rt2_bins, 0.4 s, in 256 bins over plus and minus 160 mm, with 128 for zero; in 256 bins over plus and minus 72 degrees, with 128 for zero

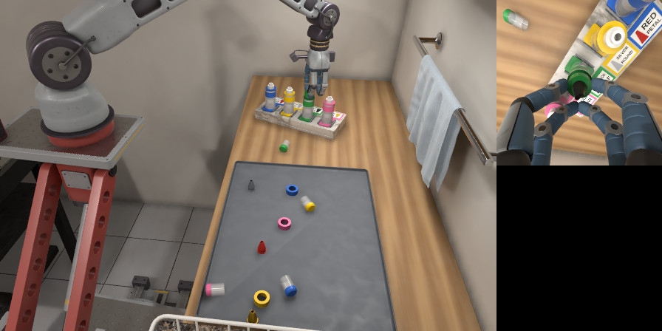R 641 -568 135, 0 1 -100, 95 31 0, 26, tips 18 -20 146, 18 22 146, -18 4 146, -18 -7 146. Base. Camera -582 -596 739, 78 17 -60, 20 -98 -1

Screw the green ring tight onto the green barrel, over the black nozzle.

0 117 131 128 128 128 39 231 128 128 128 128 128 128 128 128 128 128 128 128 128 128 128
